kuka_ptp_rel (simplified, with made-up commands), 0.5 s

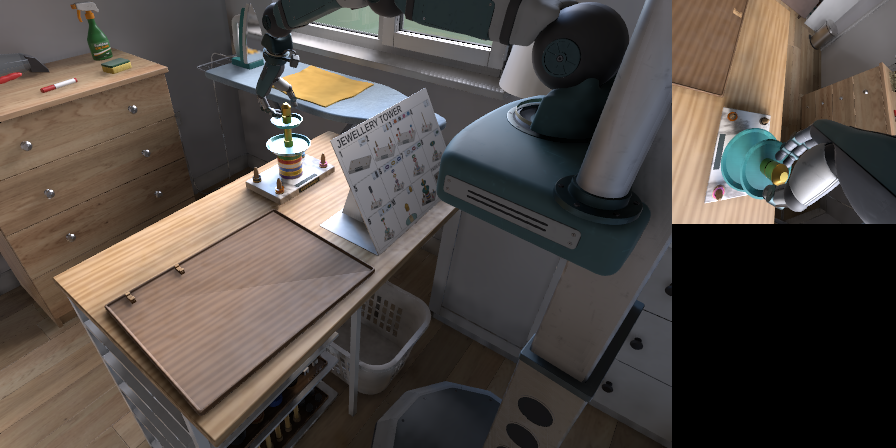R joints 2 77 37 51 -60, 770 -44 1055, -10 -52 -85, 57 67 -47, 36, tips 15 21 124, 24 72 126, 6 72 125. Torso joints 876. Base. Camera -139 668 1534, 56 -56 -61, -71 -71 0

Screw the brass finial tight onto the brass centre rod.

PTP_REL {A1 -1.04, A2 0.87, A3 -1.86, A4 10.80, A5 -59.59}
GRIP(36.4)
